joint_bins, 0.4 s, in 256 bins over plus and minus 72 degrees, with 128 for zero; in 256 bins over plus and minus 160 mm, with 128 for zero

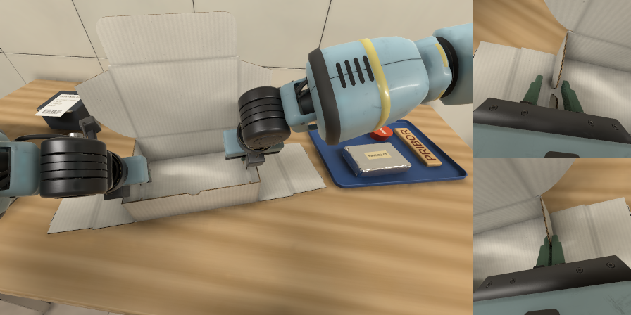R joints 144 25 -118 107 70 -64 90, 585 -101 845, 51 -1 -86, -1 -100 0, 3. L joints 139 38 -115 119 53 -67 93, 572 155 838, 61 -1 -79, 0 -100 1, 38. Torso joints 305. Base. Head -10 45. Camera 224 -14 1208, 70 -12 -71, -17 -98 0

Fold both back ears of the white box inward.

128 128 128 128 128 128 128 12 127 127 128 127 129 127 129 0 128 128 128 128 128 128
